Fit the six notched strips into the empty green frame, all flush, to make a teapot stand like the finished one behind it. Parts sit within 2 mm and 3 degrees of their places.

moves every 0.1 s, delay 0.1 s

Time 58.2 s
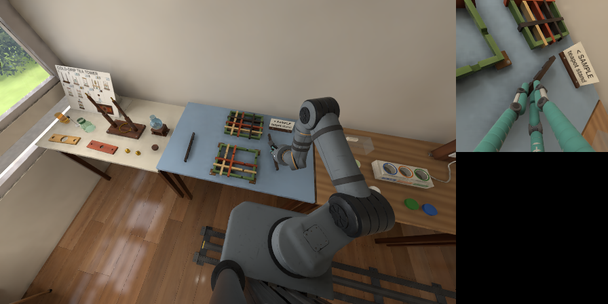C559 R566713381495577564495436577015e568597343

R468479498500482500500
R459492497500472500500
R457500497500467500500
R457501497500465501500
R457502496499465501500
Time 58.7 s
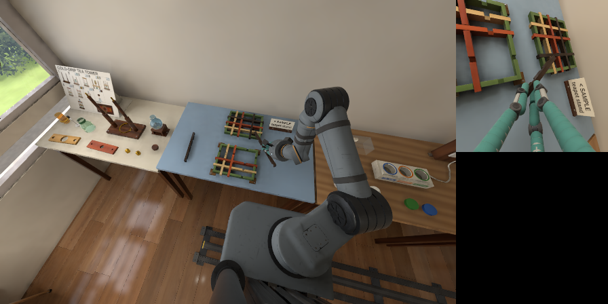C559 R550704380473577558467436570015e568588342

R458502495499465501500
R459502495500465501500
R460502495500466501500
R460503495500469500500
R460505495500474500500
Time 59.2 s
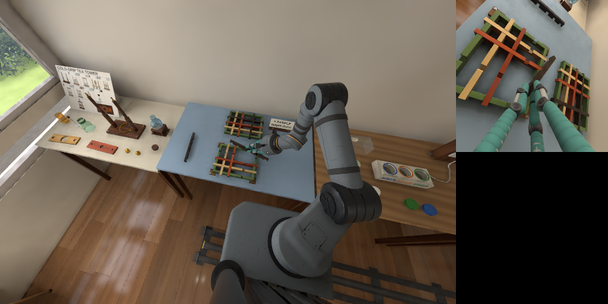C559 R529705378446577533435436541015e569589349

R468508496500484500500
R479510498500493500500
R491507499
hold
R500500500
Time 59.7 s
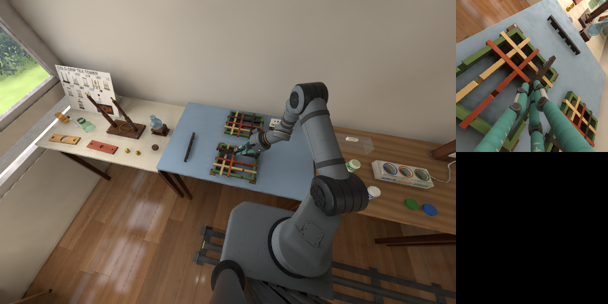C559 R513709376438577514425436518015e561594355

hold
hold
hold
hold
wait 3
R501502500501499500500
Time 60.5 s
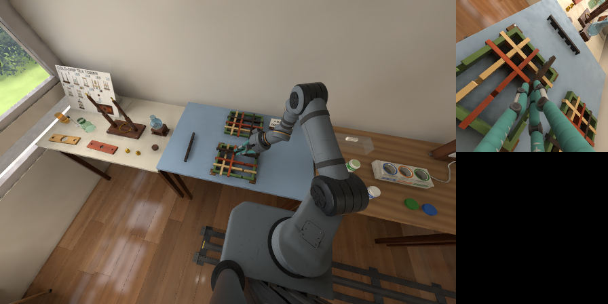C559 R513709376438577514425436518015e561594355

R503504500
R503505500
R502506500
R500506500
R500506500
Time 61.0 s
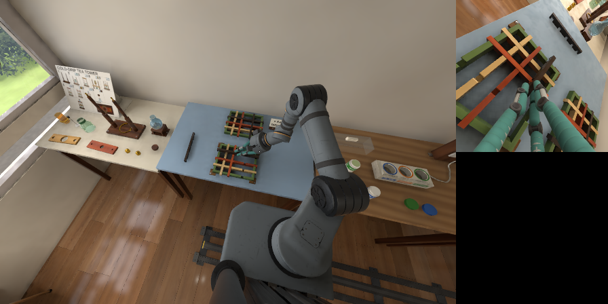C559 R514711376437577514425436517015e561596355

R500505500
R500505501
R500506500
R500506500
R500505500
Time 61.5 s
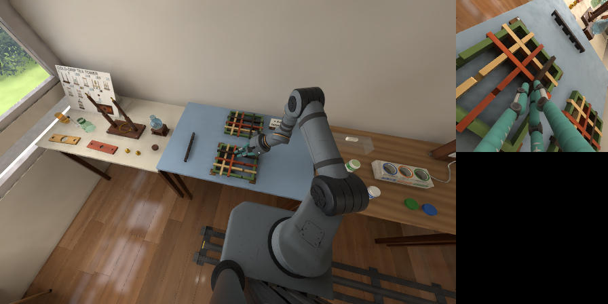C559 R514715376437577514425436517015e561599356

R500505500
R500504500
hold
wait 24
R500500500500500500510
R500500500500500500508
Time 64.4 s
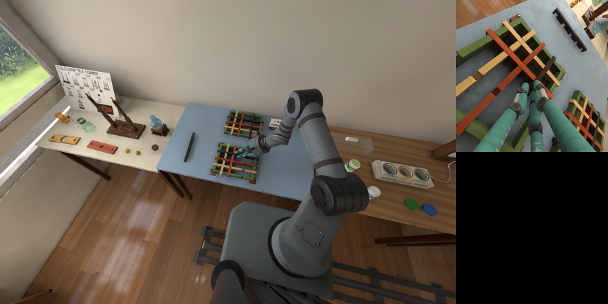C559 R514717376437577514425436517015e561601356

hold
hold
R499497500
R496487500
R488479501500502500500
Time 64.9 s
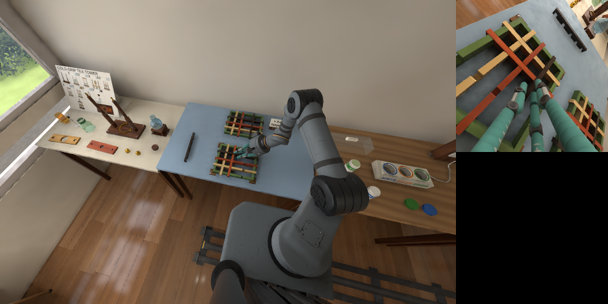C559 R514716376437577514425436517023e561601356

R473476503500507500500
R461481505500514500507e461482484
R456490506501522501500
R457497507501528501500
R458499508501531501500
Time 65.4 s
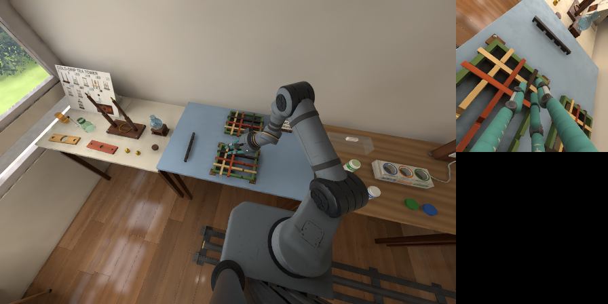C559 R501707378440577524429436528027e546591350

R458500508501533501500
R458500507502533500500
R457499506502533500500
R457499506502534500500
R457500506502534500500
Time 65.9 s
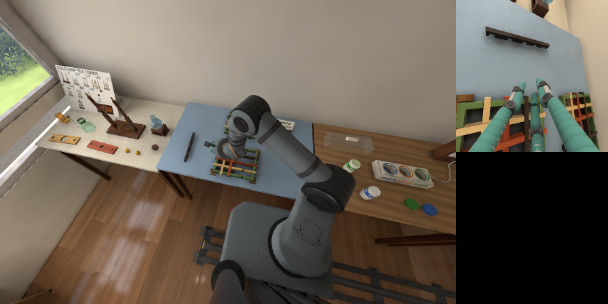C559 R476706383465575556460434563030e511592334

R457501505502534500500
R456500504502533500500
R456501503501528500500
R458502503501522500500
R468505502501514499500
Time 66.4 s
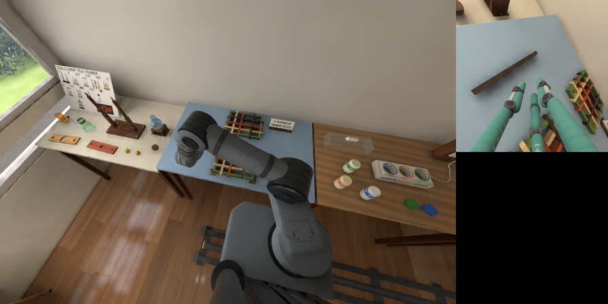C559 R453706386501574567501433574030e475597325

R478506502501506499500
R490503502
R497500502501500501500
R500500501
hold
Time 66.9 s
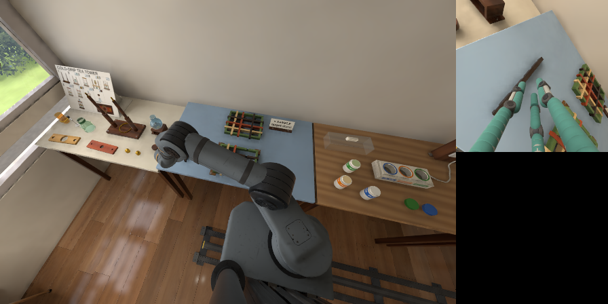C559 R443708386511573567510432573030e464603322

hold
hold
hold
hold
R499501501
R495504504
